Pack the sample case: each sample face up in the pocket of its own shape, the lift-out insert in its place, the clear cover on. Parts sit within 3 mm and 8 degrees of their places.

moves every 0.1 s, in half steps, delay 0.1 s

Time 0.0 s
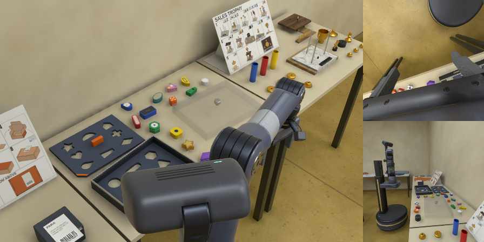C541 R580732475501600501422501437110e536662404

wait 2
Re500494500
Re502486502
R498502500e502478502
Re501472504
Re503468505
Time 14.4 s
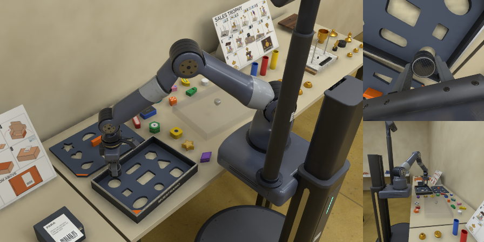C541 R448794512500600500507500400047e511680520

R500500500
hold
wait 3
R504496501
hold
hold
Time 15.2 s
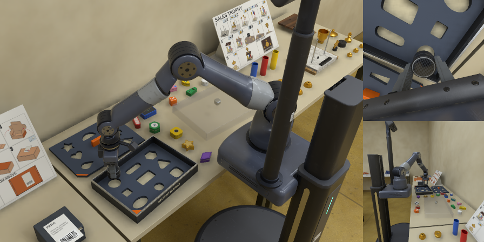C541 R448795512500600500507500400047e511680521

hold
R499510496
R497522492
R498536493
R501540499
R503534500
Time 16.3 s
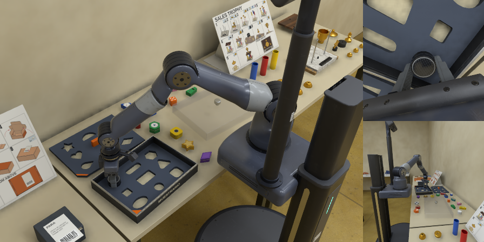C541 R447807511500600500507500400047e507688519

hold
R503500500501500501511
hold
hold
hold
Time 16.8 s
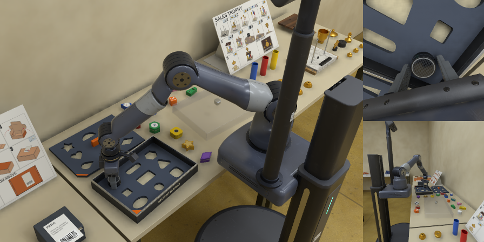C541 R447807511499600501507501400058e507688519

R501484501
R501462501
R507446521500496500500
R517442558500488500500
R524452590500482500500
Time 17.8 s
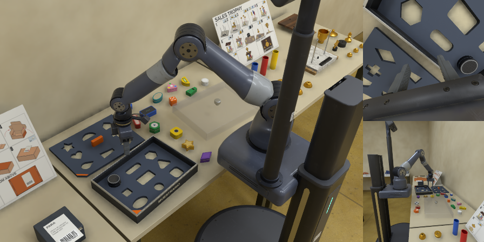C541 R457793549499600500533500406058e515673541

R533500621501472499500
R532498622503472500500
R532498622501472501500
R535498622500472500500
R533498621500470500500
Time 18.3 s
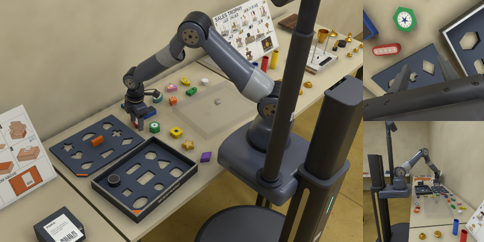C541 R465794582499600500557500418058e520673560

R533498621500470500500
R533500621500472500500
R533500624503472500500
R535500622503474500500
R535500622500474500500
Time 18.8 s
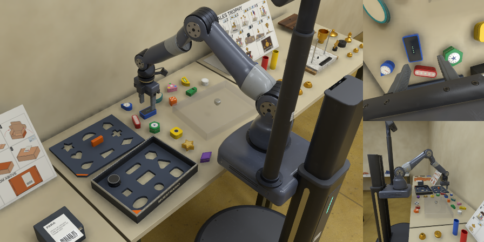C541 R474794616500600500577500436058e526679578

R533506618500476500500
R532514617501478501500
R526522594501482501500
R518530565503486500500
R509526531503492500500
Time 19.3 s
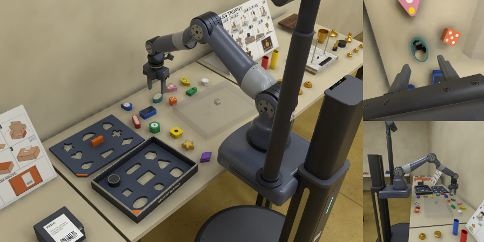C541 R482799643500600500587500451058e530692592

hold
R501500501
R501498499500500500500
hold
hold
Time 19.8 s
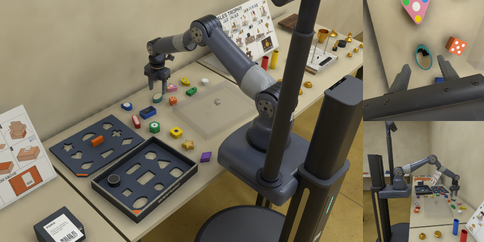C541 R482800644500600501588500453058e530694593

R500510497
R500524497500502500500
R500532497
R500532500
R501526499
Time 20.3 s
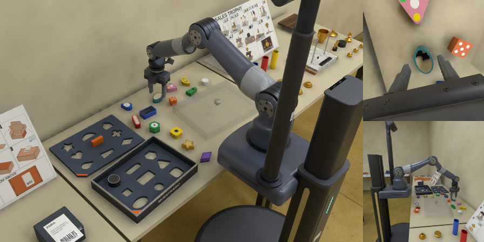C541 R482807644500600501588500452058e529698594

R501516499
R501508499
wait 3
R503498500500500500460
R503498500500500500460
R501498499500500500460
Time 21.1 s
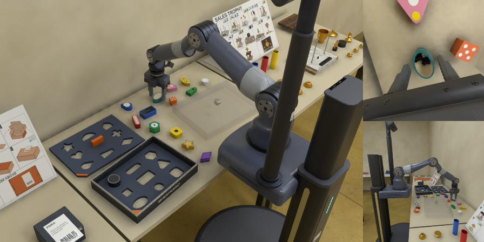C541 R482809644500600501588500452058e529700595

R501498499
R501498499500500500460
R503498500500500500460
R501498501501500501490
R500498500501500501490
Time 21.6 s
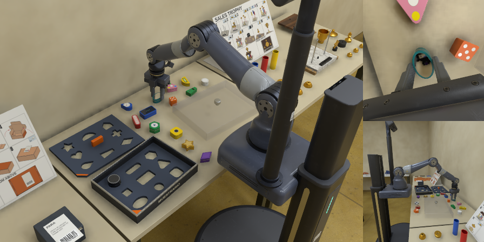C541 R482809644500600501588501452039e529700594

R501486496500500500490
R501464493
R500440477500502500500
R499424446500504500500
R498430415500504500500
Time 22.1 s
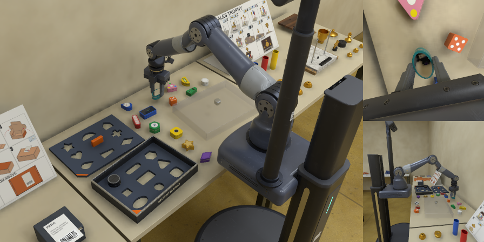C541 R481798638500600501587501451038e530688590

R495448393499504499500
R495470381497504500500
R496484377499504501500
R496492374500504500500
R495496373499506499500
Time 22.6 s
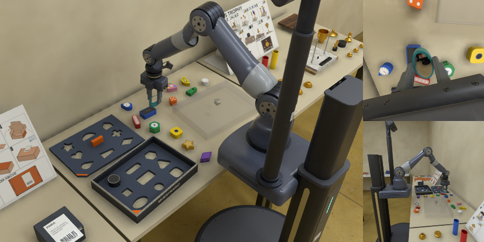C541 R479790607499600501585501447038e529671572

R495498376
R496498377500504500500
R496498374500506500500
R496498374499506501500
R496498374497504500500
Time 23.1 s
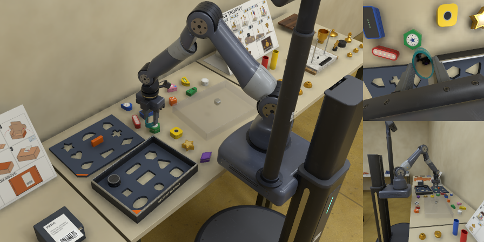C541 R477790572499600501582501443038e526664554

R496498377499504499500
R495498376500506500500
R495500378499506501500
R495500376499504501500
R495498376500504500500
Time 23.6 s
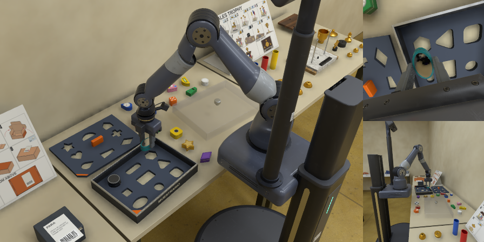C541 R475791538499600501579501439038e523662535

R495498376500504500500
R495500376497504500500
R493502377497504500500
R495504384499504501500
R495508393499504501500
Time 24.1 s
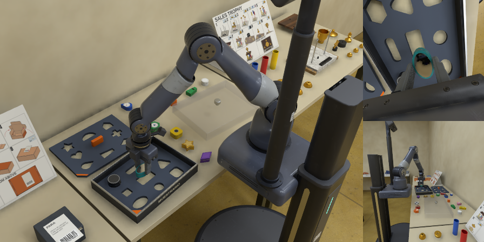C541 R474791504499600500577501436038e523664516

R497512411
R496516435499502499500
R498520459
R501516482
R501508496
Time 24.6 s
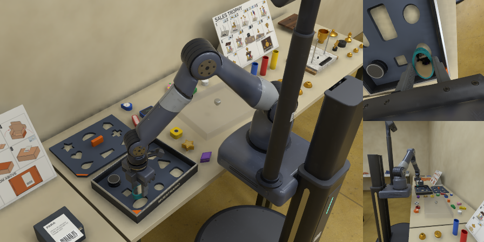C541 R473796488500600500576500435038e521670506

R500500500
hold
hold
R500510500500500503500
R499524501
R501536501
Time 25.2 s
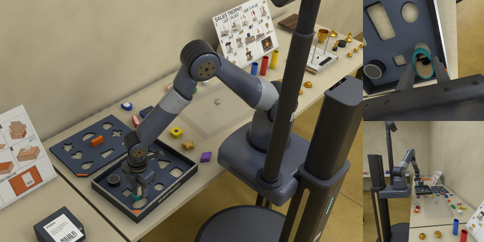C541 R472798488499600500576501435038e520671506

R501542501
R501536501
R501526501
R501518501
R501514501
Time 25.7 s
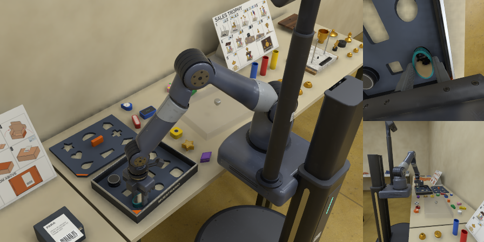C541 R472807488499600500576501435038e516677504

hold
hold
R501500501500500500510
hold
hold
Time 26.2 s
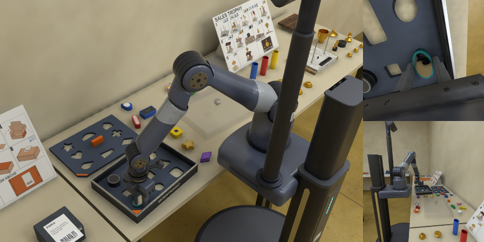C541 R472809489499600500576501435048e516678504

hold
R501494499
R501474499
R503452506
R508438535500504500500
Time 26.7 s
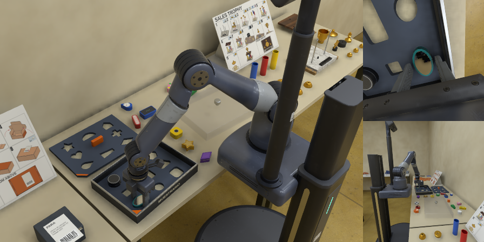C541 R472803489499600500576501435048e518674505

R513438568500506500500
R520456597500508500500
R523478614500510500500
R525490624500510500500
R524496625500510500500
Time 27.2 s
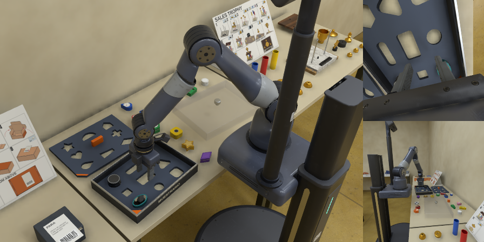C541 R477794515499600500571501429048e523663521

R524498625500510500500
R525500624501510499500
R525500624501512499500
R525498624503512500500
R525498627503512500500
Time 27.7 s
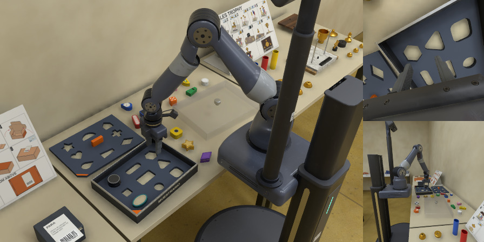C541 R484794549499600500563500422048e525661542

R524498623500512500500
R524500623500512500500
R525500624501512499500
R524500625503512500500
R524500623501512501500
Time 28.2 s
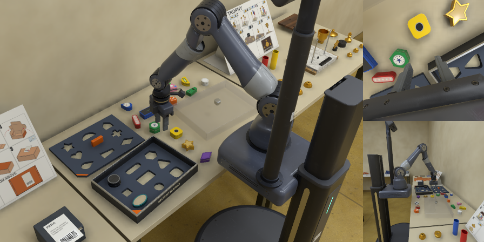C541 R490794583499600500554500416048e530663562

R524498623500510500500
R524498625501510499500
R524500625503510500500
R524502625503510500500
R523504620500510500500
